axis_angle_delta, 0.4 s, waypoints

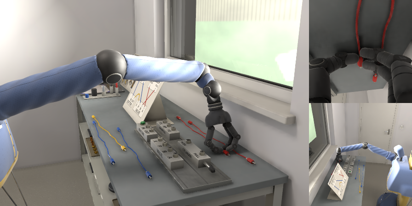R 1070 -210 8, 13 -29 -95, 99 7 11, 4, tips 0 -15 159, 15 8 159, -15 15 161. Base. Camera 573 -1284 538, 18 95 -27, 98 -19 -1

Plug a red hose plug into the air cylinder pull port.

position: 0.0 0.0 0.3; rotation: 0.47 0.86 0.21 0.1; gripper: 0.0; thumb: 0.0 2.0 -1.3; index: 0.0 -1.3 -0.8; middle: 0.0 -2.0 -1.1
base: 0.0 0.0 0.0
